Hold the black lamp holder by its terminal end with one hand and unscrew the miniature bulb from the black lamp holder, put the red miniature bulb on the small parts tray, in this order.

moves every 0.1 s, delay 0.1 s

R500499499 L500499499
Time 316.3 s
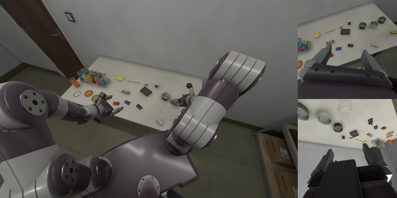C557 R552654353469575558412500453094e554547300 L451645337540563567572524435094e437544272

R500501499 L500501499
R499507499e500508500 L499507499e500508500
R499514499e499515499 L499515500e500516500
R499521500e500521500 L500521499e500522501
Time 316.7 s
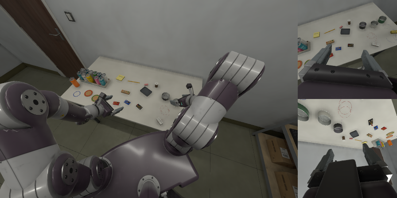C557 R552655353469575558412500453094e554546300 L451645337540563567572524435094e437543272

R500526500e503525503 L500525499e499524504
R500525499e502525502 L500525499e499525503
R500523499e500524500 L500524500e500524501
R500521499e499522500 L499522499e500523500
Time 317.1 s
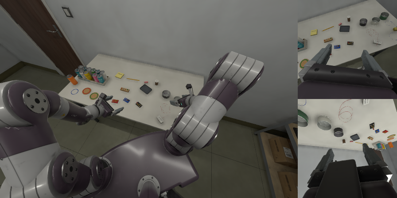C557 R552656353469575558412500453094e555547301 L451646337540563567572524435094e437544273

R500522499e500523500 L499522499e500523500
R500521499e499523500 L500521499e500523499
R499521500e499522499 L500521499e501522499
R499521500e500522500 L500522499e500522500
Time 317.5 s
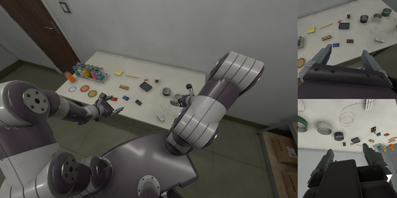C557 R552656353469575558412500453094e555547301 L451646337540563567572524435094e437544273

R500519499e499521499 L499520499e501521498
R500513499e497516496 L500513500e502516495
R500506499 L500505499e501509495
hold
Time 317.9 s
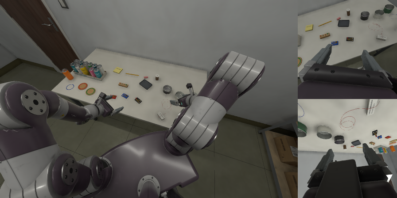C557 R552655353469575558412500453094e554546300 L451645337540563567572524435094e437544272

L499500499
hold
hold
R496501499498494498490 L501500502503506504483
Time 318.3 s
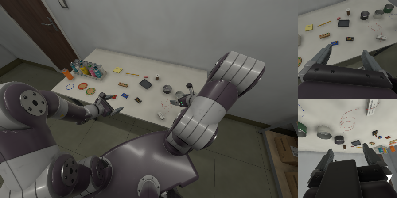C557 R552655353469575558412500453094e554547299 L451645337540563567572524435094e437544272

R492502499496486494481 L502501504506514509466
R487504499494476490500 L504503507511524516500
R482506499492467487490 L506504509515532521483
R481507499493462484500 L507504511517537523500
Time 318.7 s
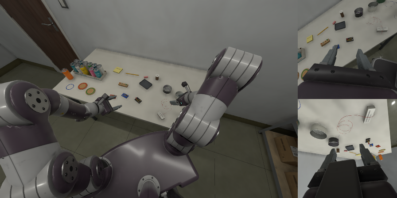C557 R548656352464583543427504431065e553546303 L452646339546563563547543423046e436546274

R482507500494460482491 L507504511519540524483
R482506500497459482500 L506505510520541524500
R483506500499458483500 L506505510520541523500
R483506500501458483500 L506505510521541522500
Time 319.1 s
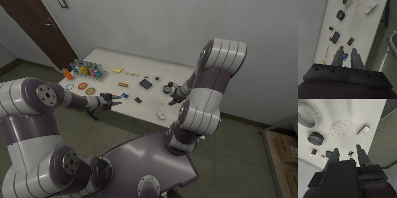C557 R539660352472595514489511401056e546544312 L456648345558566548473571435026e434551282

R484506501503459483500 L506505509521541521500
R485506503505460484500 L505505508521542520500
R485505503507461485500 L505505509521543519500
R484505504509461487500 L505506509522544519500
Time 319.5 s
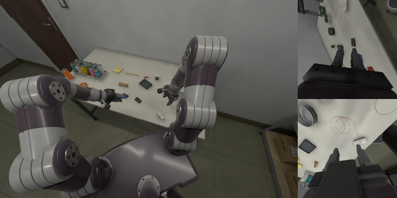C557 R533663354490599509550513414056e537545316 L458651349562572530426567492026e435555289

R483505505510463488500 L505506509522544518500
R483505506511464489500 L505506509521546517500
R482505506512465491500 L504507509520546516500
R481505506513466493500 L504507509520546514500
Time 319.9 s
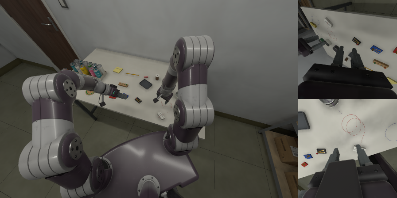C557 R526665356498598520585512449056e532545316 L460654353559580515428544553026e436559294

R480505506513468494500 L504506509520546513500
R480506505514470495500 L504507509519547513500
R479506505514470495500 L504507509519549513500
R478506506514472497500e500520481 L503508510518549513500e513502518
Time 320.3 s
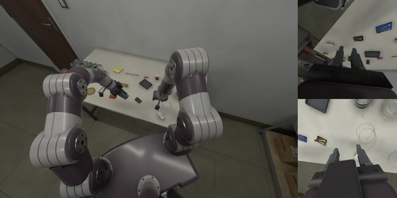C557 R518668360492593536599510496056e529550311 L461657357547588500478511597026e440564301

R478506506513473500500 L502508511517548512500e514501517
R480505504513474501500e504520488 L503508509515548512500e515504513
R480505504513475502500e503516501 L503507510514549512500e516506510
R480505505512477503500e500512517 L503508510513549512500e517509508
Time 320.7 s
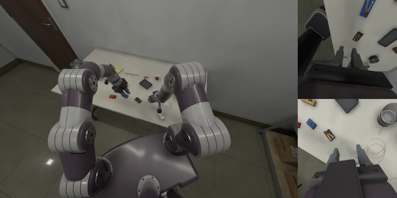C557 R508671363473583548591505542056e529560306 L462661362526596493558490581026e448566308

R480505505512478503500e499510527 L503508512512548512500e517509505
R480506505511479504500 L502509512510546512500
R481507504510481505500 L503508511509542511500
R482507504507486504500 L505507510506531508500
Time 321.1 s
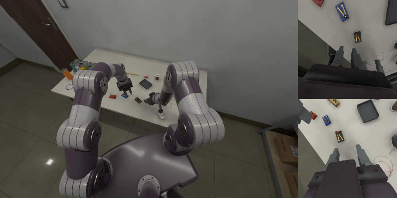C557 R500673364456575549575501566056e529563314 L463665367508600496595494532026e453569310

R483508504504492503500 L505508509504519506500
R483509505502496501500 L505509509502509503500
R484509505 L506510509
R484509505 L506510508
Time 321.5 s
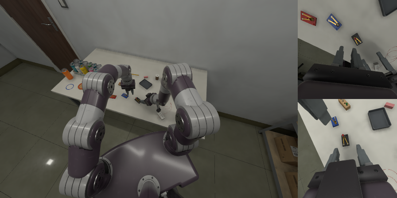C557 R492677367448571547567500574056e527569319 L466669371500600499600500506026e457574312

R484509504 L506510507
R485510504 L506510507
R486510504 L506510506
R488509504 L506509505
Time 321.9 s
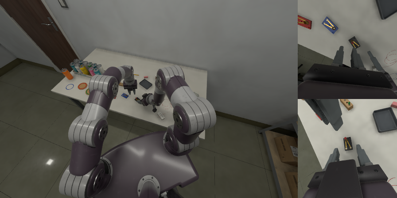C557 R485682369448571547567500574056e522574321 L468673375500600499600500506026e459580315

R490507503 L505507503
R493504501 L503504502
R496502500 L502502501
R498500500 L501500500
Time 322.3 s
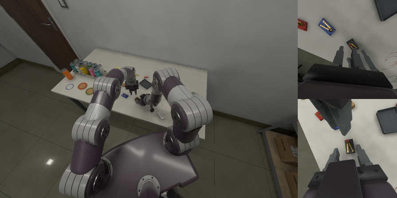C557 R481685370448571547567500574056e519578323 L470676377500600499600500506026e460584317

hold
hold
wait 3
R499499498 L499498498
L499498497
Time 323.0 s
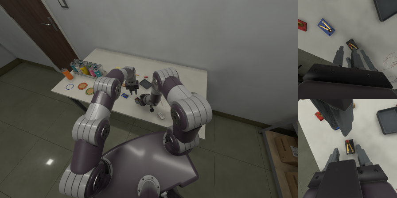C557 R481685371448571547567500574056e518578323 L470677377500600500600500506026e460585317

R500498498
hold
R500499499
L500500499500500500496
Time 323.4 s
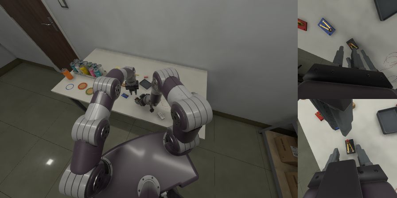C557 R481685370448571548567500574056e518578323 L470676376500600500600500506026e460584317

R499502501 L502504498
R500506503 L504509496
R500511505 L506517495501501500500
R500514506500499501500 L507523495
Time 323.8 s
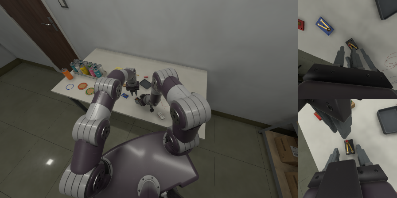C557 R481688372448571547567500574056e518581325 L472681376500600500600500506022e462586317

R500513504 L505522496
R500511501501499500491 L503518498
R500507500 L501512498
R500504499 L500506498
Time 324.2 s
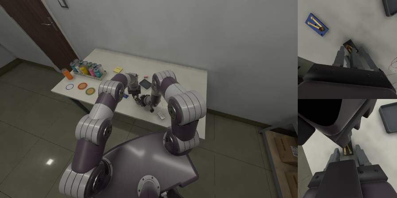C557 R481693373447570547566500575047e518585327 L473689375500600500600500506022e463590318

L499502499
L499500499
hold
R500499499500500500460
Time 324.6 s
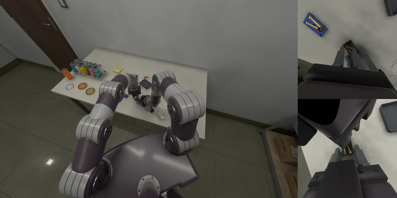C557 R481693374447570547566500575047e518586328 L473690375500600500600500506022e463592318

R500499499500500500460
R500499499500500500463
hold
R499499499
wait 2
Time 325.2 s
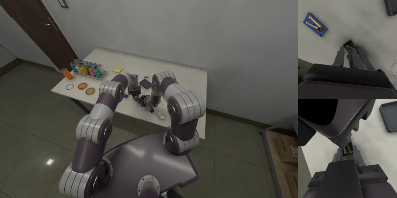C557 R481693374447570547566500575034e518586328 L473690375500600500600500506022e463592318

hold
L500504499
L500508500500501500496
L500508500
L500504501500500500500
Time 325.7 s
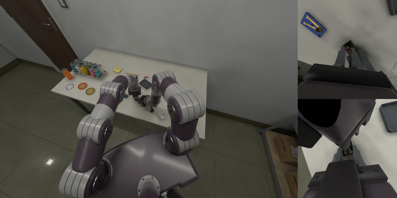C557 R481693374447570547566500575034e518586328 L473692375500600500600500505018e463593319

L500502499
L500500499
L500499499500500500490
hold
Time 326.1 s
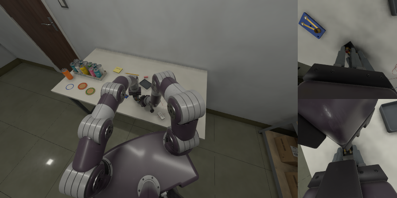C557 R481693374447570547566500575034e518586328 L474693375500600500600500505010e463595319

hold
hold
L500499499501496500500
L500499499501477500500
L500499499500456499500
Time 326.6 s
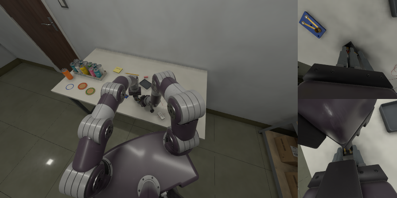C557 R481693374447570547566500575034e518586328 L474693375500600500599500511010e463595319

L500499499500446499500
L499499499500444499500
L500499499500444499500
L500499498500444499500
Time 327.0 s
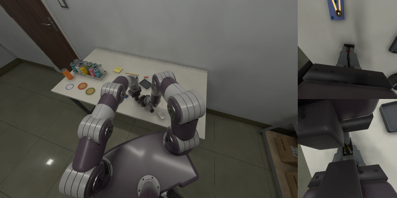C557 R481693374447570547566500575034e518586328 L474693375500600500563500578010e463595319

L500499498500443500500
L499499498500443500500
L499499499500443499500
L499499498500444499500
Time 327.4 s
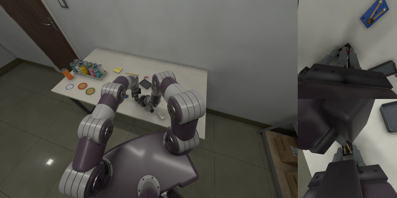C557 R481693373447570547566500575034e518586328 L474693375500600500484500599010e463595319

L499499498500444499500
L500499498500444499500
L500499498500443499500
L500499498500443499500
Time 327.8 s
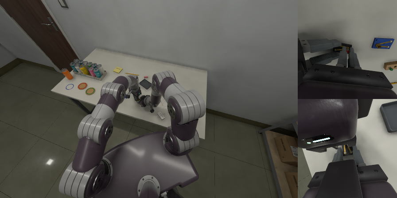C557 R481693373447571547566500575034e518586328 L474693375500600501411500546010e463595319

L500499498500444499500
L500499497499444499500
L500499497499443499500
L500499498500444499500
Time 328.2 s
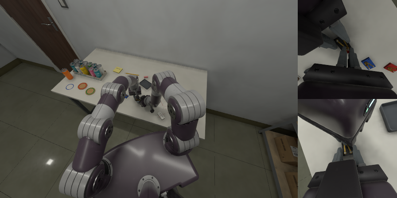C557 R481693373447571547566500575034e518586328 L473693375499600500403499474010e463595319

L500499498500444499500
L500499498500444499500
L501499498500445499500
L501499498501444499500
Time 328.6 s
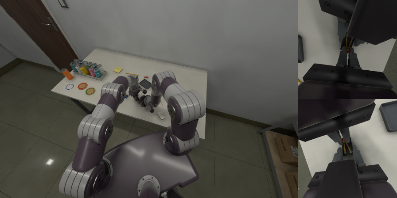C557 R481693373447571547566500575034e518586328 L473693375499600500453499412010e463595319

L501499498501443499500
L501499498500444499500
L501499498500444498500
L500500499501444499500
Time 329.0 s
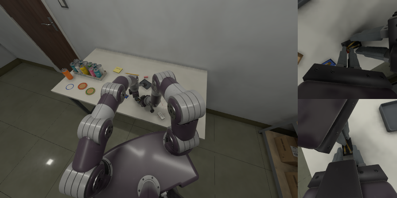C557 R481693374447571547566500575034e518586328 L473693375499600499534500406010e463595319

L500499499501443499500
L501499498500448499500
L501500499500467499500
hold
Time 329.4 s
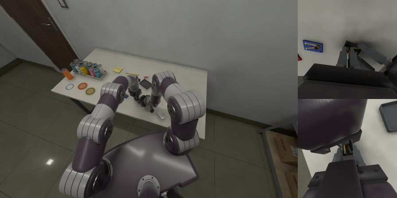C557 R481693374447571547566500575034e518586328 L473693375500600500590500456010e463595319

hold
hold
L500500499500501500508
hold
hold
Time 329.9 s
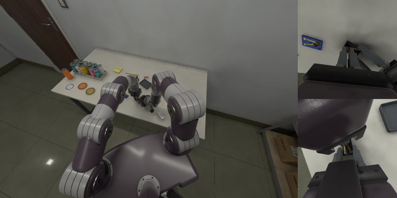C557 R481693374447571547566500575034e518586328 L473693375500600500592500461011e463595319

hold
L500498499501512500500
L500498499500534500500
L499499498500550500500
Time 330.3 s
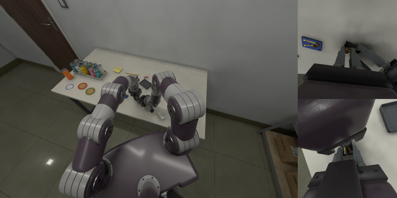C557 R481693374447570547566500575034e518586328 L474693375500600500586500449018e463595319

L499500499500556500500
L497500498500556501500
L499499499500556501500
L499499499500556501500
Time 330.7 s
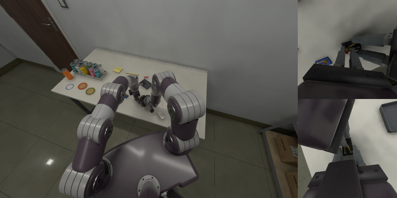C557 R481693374447570547566500575034e518586328 L474693375500600500531500405018e463595319

L500499499500556500500
L500499499500556500500
L499499498500556501500
L499499499500557501500
